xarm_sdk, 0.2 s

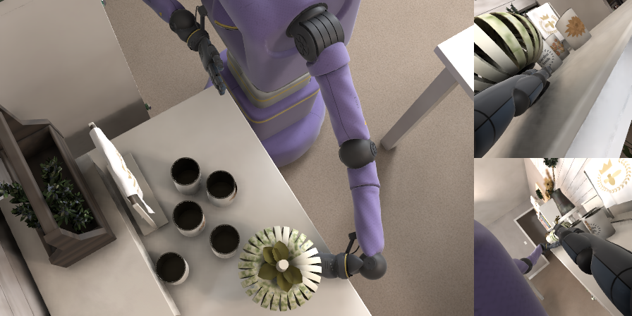R 258 170 121, -70 70 -12, 69 71 15, 26, tips 51 88 63, 26 130 85, 7 130 85. L 373 690 -27, 39 -25 -89, -76 46 -46, 26, tips 51 -88 63, 26 -129 85, 7 -129 85. Camera 589 703 1342, -16 -24 -96, -86 51 1
right.set_servo_cartesian([258.4, 170.4, 121.2, 128.3, -78.6, -173.0])
right.set_gripper_position(271)
right.move_thumb(51.4, 87.8, 63.0)
right.move_index(26.3, 129.8, 84.6)
right.move_middle(7.2, 129.8, 84.6)
left.set_servo_cartesian([372.7, 689.8, -26.8, -152.4, -0.3, -121.5])
left.set_gripper_position(263)
left.move_thumb(51.4, -88.2, 63.1)
left.move_index(26.3, -129.3, 84.9)
left.move_middle(7.2, -129.3, 84.9)

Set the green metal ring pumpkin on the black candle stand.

right.set_servo_cartesian([258.3, 170.5, 121.2, 128.3, -78.6, -172.9])
right.set_gripper_position(265)
right.move_thumb(50.9, 88.3, 63.6)
right.move_index(26.3, 129.2, 84.7)
right.move_middle(7.2, 129.2, 84.7)
left.set_servo_cartesian([376.3, 693.3, -27.8, -152.5, -0.4, -121.2])
left.set_gripper_position(260)
left.move_thumb(51.5, -88.8, 63.4)
left.move_index(26.3, -129.7, 84.7)
left.move_middle(7.2, -130.3, 84.9)
